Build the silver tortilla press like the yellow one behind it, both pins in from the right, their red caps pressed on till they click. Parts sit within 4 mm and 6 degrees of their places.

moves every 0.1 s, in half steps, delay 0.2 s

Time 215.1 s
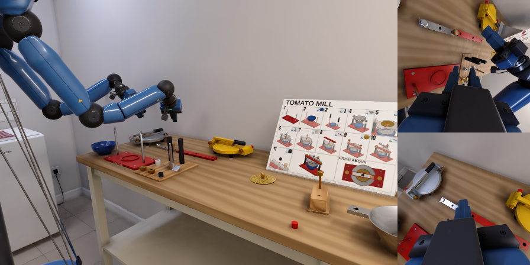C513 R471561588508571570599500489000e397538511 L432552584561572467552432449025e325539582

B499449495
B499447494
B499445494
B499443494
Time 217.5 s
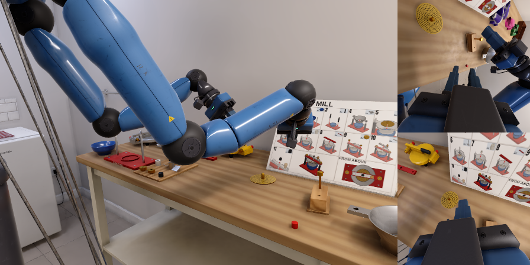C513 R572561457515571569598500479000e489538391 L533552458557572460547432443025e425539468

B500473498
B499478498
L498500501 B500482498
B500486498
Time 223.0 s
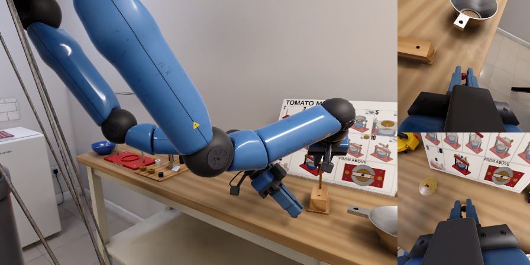C513 R583568442517572567597499476014e499538376 L555587410562570466460491409015e440537441

R472400484531538517500 L502450587460460521500
R468396482533538520500 L501452586460460521500
R468394479536536523500 L502452587462462519500
R468394482538534526500 L502452587462462519500
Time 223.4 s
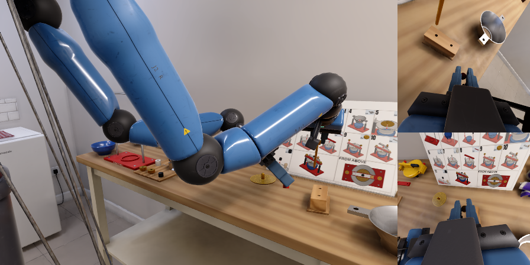C513 R578548440528562573588514455014e491542372 L555576429562569463491460409015e439537449

R473398491537532532500 L502452587460462521500
R477406503537530537500 L502456584462462519500
R489432529533522545500 L503464569469470516500
R503460553529516554500 L502474549479478512500
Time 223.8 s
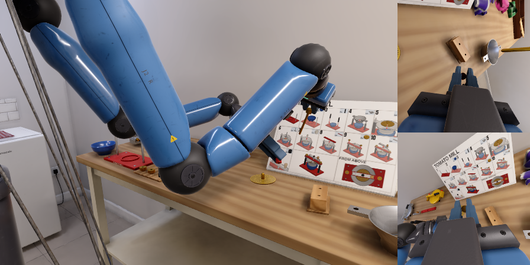C513 R572525436536548580567546442014e489543370 L555566449562567461524435427015e441535457

R518494559520514558500 L501488524489488506500
R526524556514512560500 L501496507
R528538549509512561500
R529544541505514562500
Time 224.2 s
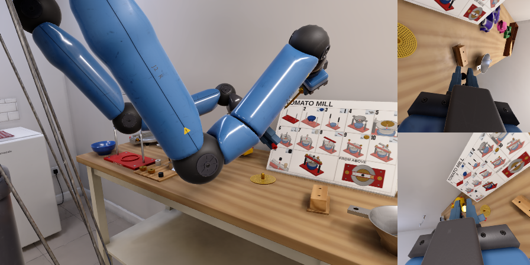C513 R573519448528546584533578447014e498539376 L556561458563566460538428441015e442534460

R529550534502516562500
R528552529499516561500
R526552528497516561500
R525550526495518559500
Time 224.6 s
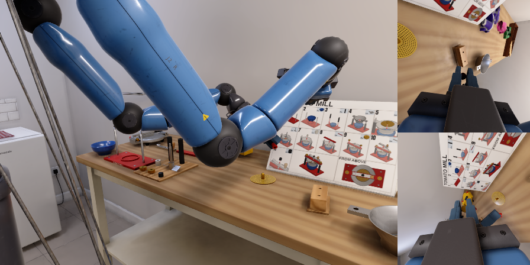C513 R580530457513553584487585448014e507532381 L556561457563566460538429441015e442534460

R526548523493518559500
R523544523491518557500
R516534518491514547500
R510524510493510533500
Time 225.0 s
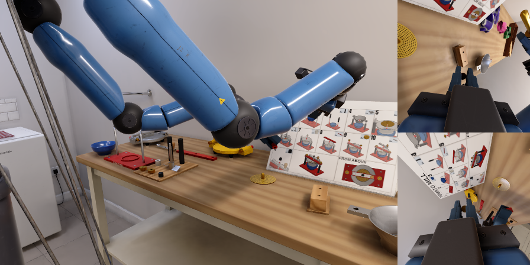C513 R586541463497559581444566450014e517523385 L556561458563566460538429441015e442534460

R505512504495506516500
hold
R499498498500500500500
hold
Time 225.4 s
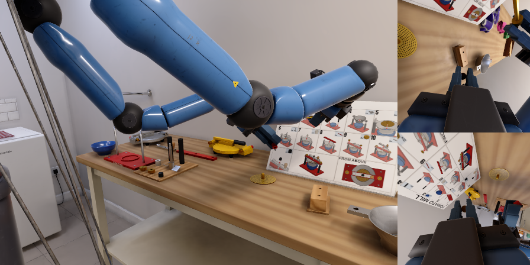C513 R588545465490561578428550451014e521518387 L556561458563566460538429441015e442534460

hold
B500504500
B501511501
B501518502
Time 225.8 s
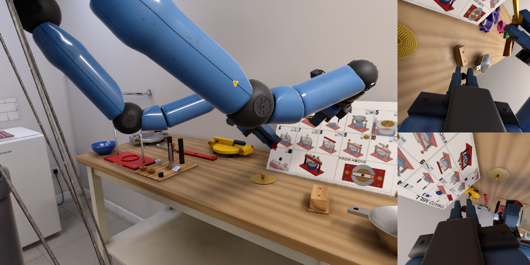C513 R588545465490561578428550451014e521518388 L556561458563566460538429441015e442534460

B501525503
B502532504
B503539504
B503544504
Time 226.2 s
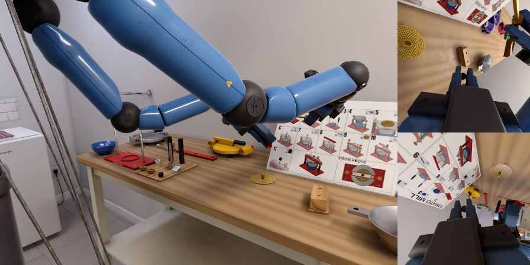C513 R583545473489561579429550451014e515518398 L551561466563567461538429441015e435534470

B502549505
B503554506
B503558506
B503562506
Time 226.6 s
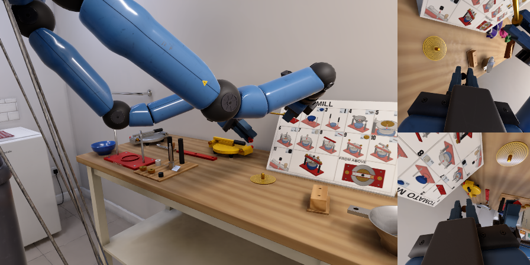C513 R570546493488561578429550450014e502519417 L538561485564567462539429442015e422534488

B503565507
B504567508
B504568508
B504569507
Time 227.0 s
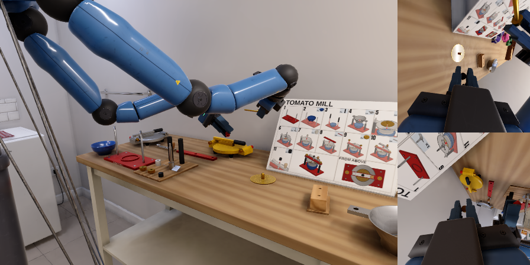C513 R549545524486561578431550448014e486519443 L517561515565566463540429443015e404534512

B504569507
B504569507
B503567507
B503565507
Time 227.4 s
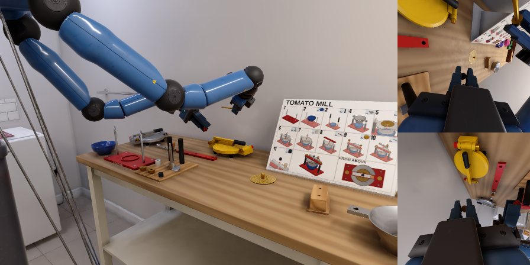C513 R531545549484561578432550447014e467519471 L500561540566566464542429444015e384534538

B503562507
B503558506
B503553506
B503548505
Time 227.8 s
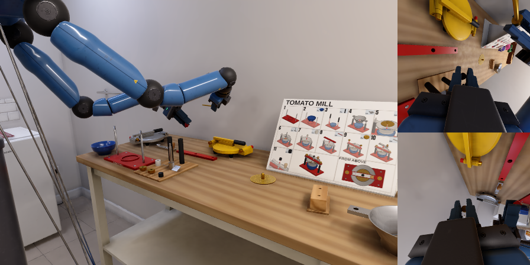C513 R509545579483561577433550445014e450519495 L478561569567566466543428445015e365534561

B503543504
B502537504
B501531504
B501524503
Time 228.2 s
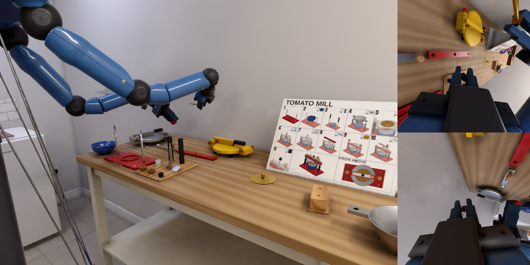C513 R496545597482561577434550444014e437519512 L464561586567566467544428445015e351534577

B501517501
B501510501
hold
hold
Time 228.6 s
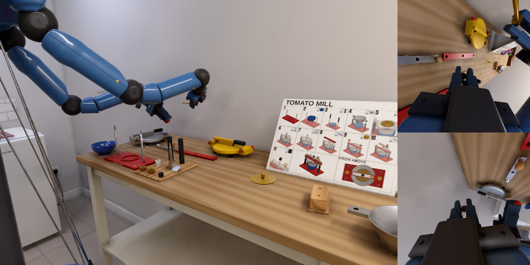C513 R490545604481561577434550444014e432519519 L458561593567566467544428446015e346534583

B500501500
B500503500
B500504500
B500505501
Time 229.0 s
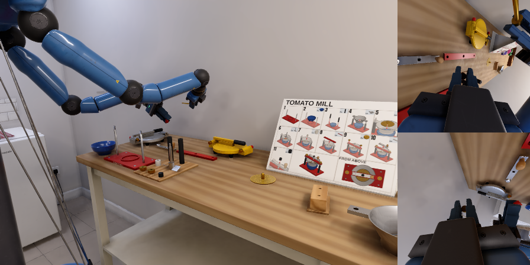C513 R490546604481561577434550444014e432519520 L459561593567567468544429445015e345534583

B500506501
B501506500
B501506500
B500507501
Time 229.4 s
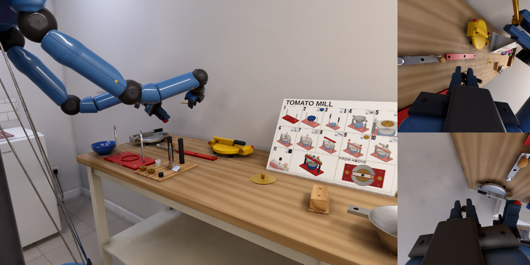C513 R488545606481561577434550444014e430519522 L457561595567566468544429446015e344534585

B500508501
B501508501
B501509501
B500510501
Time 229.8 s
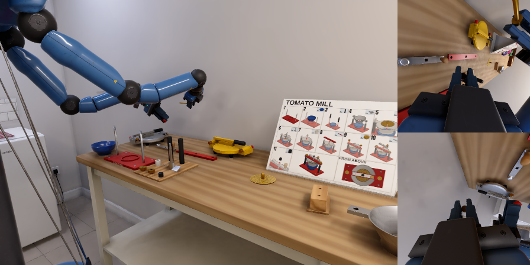C513 R486545609481561577434550444014e428519525 L455561598567566468544429446015e341534588

B500510501
B501510501
B501510501
B501510501
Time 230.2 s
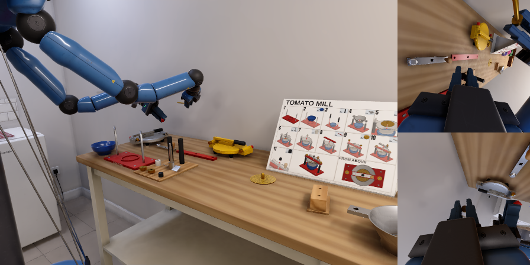C513 R483545613480561577435550443014e425519529 L452561602568566468544429446015e338534591

B500510501
B500511501
B501511501
B501510501
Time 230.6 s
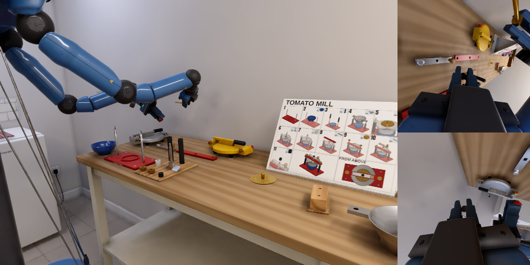C513 R479545617480561577435550443014e422519532 L448561606568566468545429446015e335534595

B501509501
B500509501
B500509501
B501509501
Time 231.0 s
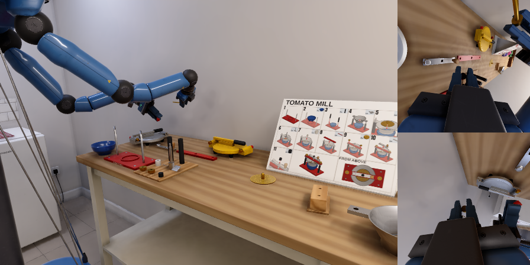C513 R476545621480561576435550443014e419519536 L445561610568566468545429446015e332534599

B501508501
B500508501
B500507501
B501506501
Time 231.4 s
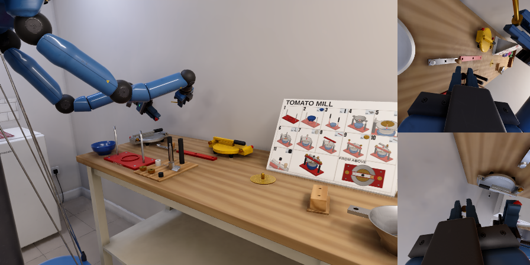C513 R473545624480561576435550443014e416519539 L442561613568566469545429446015e329534601

B501505500
B500504500
B500503500
B500503501
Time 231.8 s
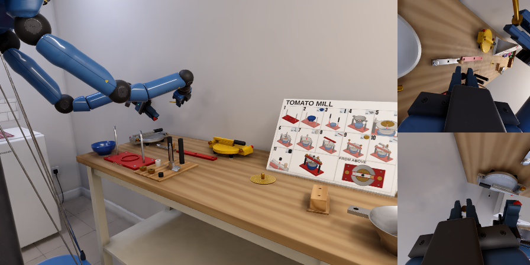C513 R472545627480561576435550443014e415519541 L441561615568566469545429446015e328534603

hold
hold
hold
hold
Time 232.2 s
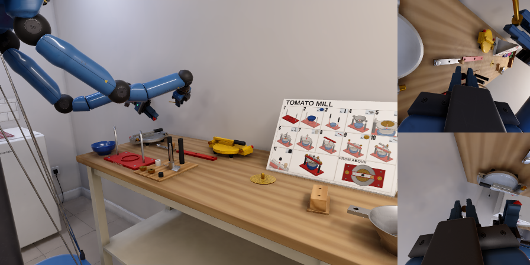C513 R471545628479561576435550442014e414519542 L440561616568566469545429446015e327534604

hold
hold
hold
hold
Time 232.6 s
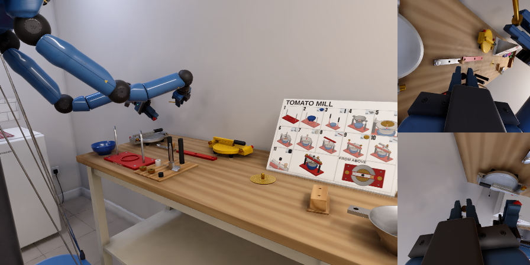C513 R471545627479561576435550443014e414519542 L440561616568566469545429446015e327534604

hold
hold
hold
hold
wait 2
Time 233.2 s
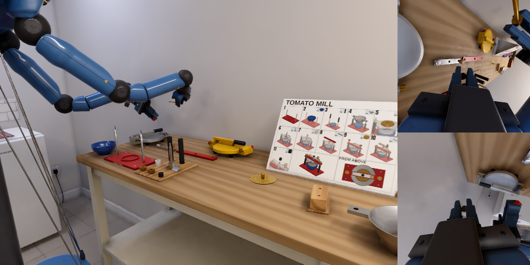C513 R471545627479561576435550443014e414519542 L440561616568566469545429446015e327534604

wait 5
R491508512496500505500 L495496526490490503500
R483518523492502509500 L491492557478478507500
R474526535489502511500 L488488583467470510500
R471530540488502514500 L485486598460464511500
R474524535490502513500 L482486605459462512500
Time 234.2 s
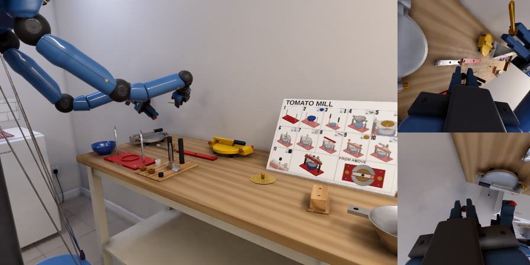C513 R468548631477563574433545441014e414516545 L439560624569565469553425460015e327532609

R483518523492500509500 L484486603457462513500
R490508510 L486484602459460512500
L484484601459460512500
L484486601459462512500
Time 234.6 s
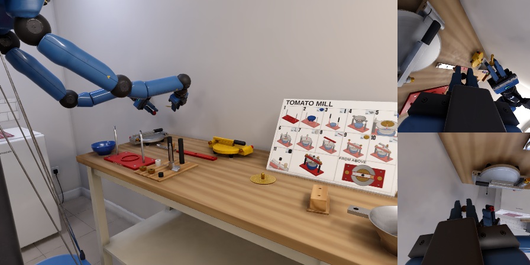C513 R463553638472566569429534438014e415513550 L435557648572561469566425504015e328527621

L484486601461464512500
L487488584467468510500
L491492560476476508500
L495496532488488504500
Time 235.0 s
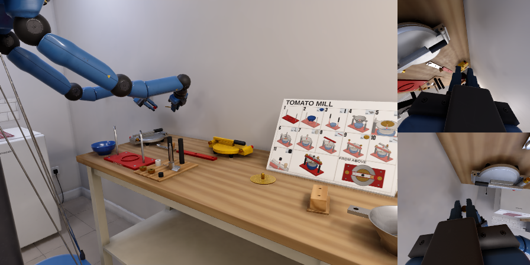C513 R463553637472566570429534439014e415513550 L432554670575559471565438544015e330517633

hold
hold
hold
hold
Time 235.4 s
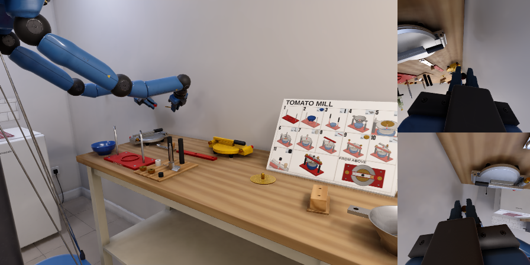C513 R463553638472566569429534439014e415513550 L431553676576559472563444554015e330515635

hold
R500502500 L500502500
R500512500e500512500 L499512498e500514500
R500526500e500528500 L499524498e500530500
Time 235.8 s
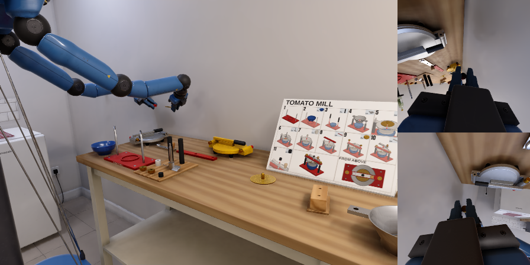C513 R463554638472566569429534439014e415513550 L431553676576559472563444554015e330515635

R500538500e500540500 L500538500e500540500
R500546500e500542500 L500546500e500542500
R500552500e500540500 L500552500e500540500
R500546500e500540500 L500546500e500538500
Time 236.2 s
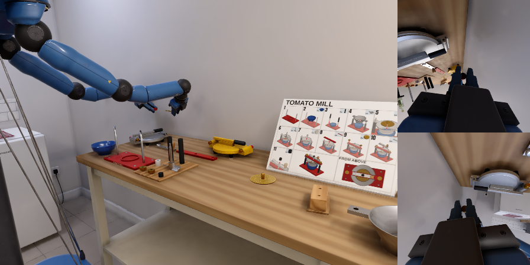C513 R463562638472566569429534439014e415520550 L431561676576559472563444554015e330523635

R500538500e500540500 L500538500e500540500
R499536498e500542500 L500536500e500540500
R499536498e500542500 L499538498e500542500
R499540498e500542500 L500540500e500542500
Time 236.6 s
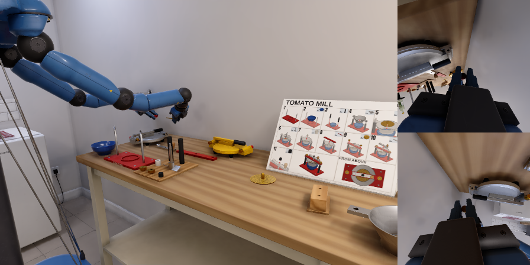C513 R463572638472566570429535439014e415529550 L431572676576559472563444554015e330532635

R500542500e500542500 L500540500e500542500
R500542500e500542500 L500540500e500542500
R500538500e500542500 L499540498e500542500
R500534500e500542500 L499536498e500540500
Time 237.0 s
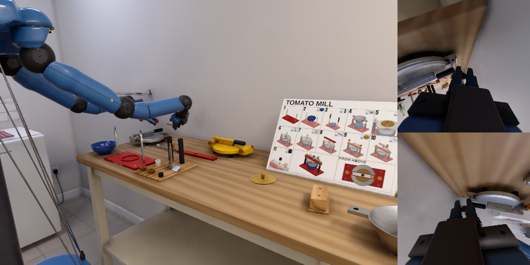C513 R463582638472566570429534439014e415539550 L431581676576559472563444554015e330541635

R499528498e500542500 L500528500e500540500
R499518498e500530500 L500518500e500530500
R500506500
hold
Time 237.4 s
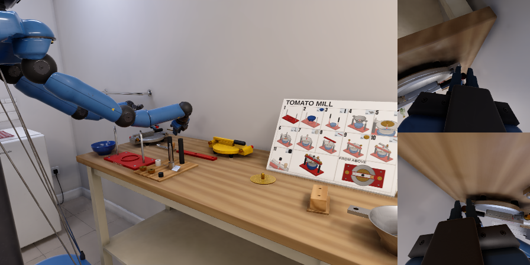C513 R463588638472566569429534439014e415547550 L431588676576559472563444554015e330550635

hold
hold
hold
R498514501499500498500 L500512497497500500500
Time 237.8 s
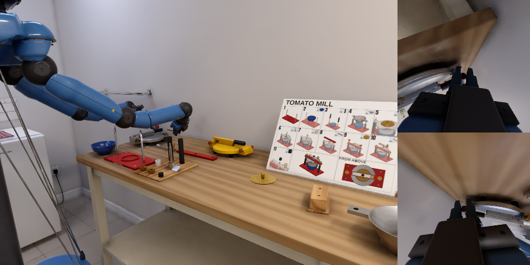C513 R463588638472566570429534439014e415547550 L431587676576559472563444554015e330550635

R497528500 L502524496
R496530501499500498500 L504526495
R497524502 L504522495
R495512506 L502516496
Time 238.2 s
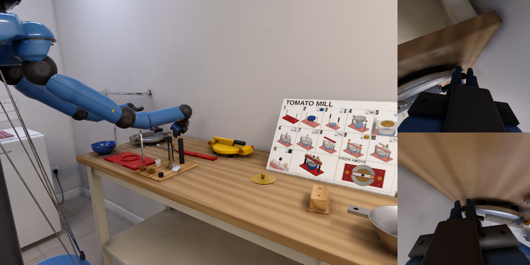C513 R463593638473567569429535438014e415547550 L432592675576558471563445555015e331549635

R492502509 L503508498
R490500510 L500504497
R487500513
R485498517
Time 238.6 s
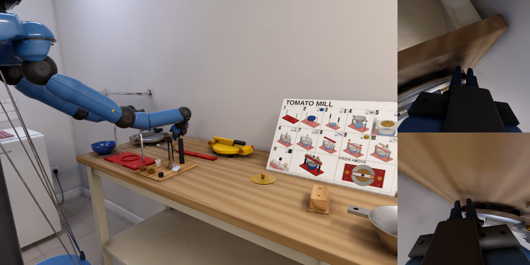C513 R462595640473567569429535438014e414547551 L432594674576558472563444555015e331549635

R480498520
R477500526
R474500528
R474500528
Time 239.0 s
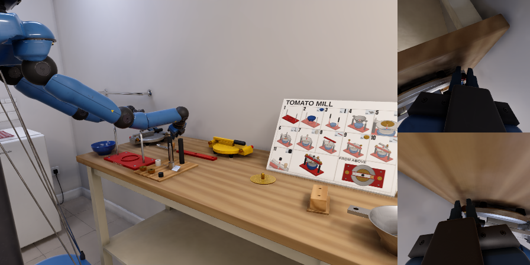C513 R457595644473567569429535438014e412548553 L432594674576558472563445555015e331549635

R474500528
R475500527
R479500522
R485498517
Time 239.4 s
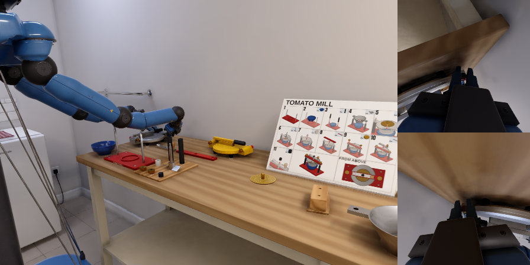C513 R452595651473567569429535438014e409548556 L432594674576558472563445555015e331549635

R490498510500500500510
R494498505
hold
hold
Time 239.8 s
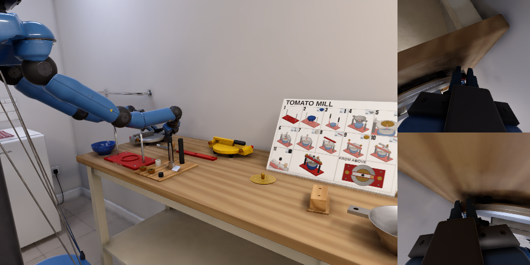C513 R450595654473567569429535439014e408548558 L432594674576558472563445555015e331549635

hold
hold
R502500499
R507500492500500503500
R512498486
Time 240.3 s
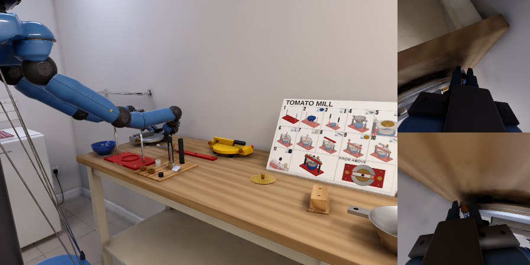C513 R450595653473567569429535438024e408548558 L432594674576558472563444555015e331549635

R512498486501500502500
R509498488
hold
hold
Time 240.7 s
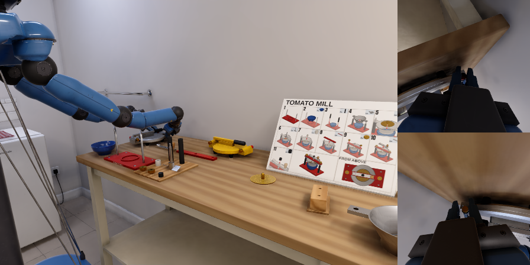C513 R452594651472567569429534439024e410547556 L432594674576558472563445555015e331549635

R500500500500500500475
hold
hold
hold
hold
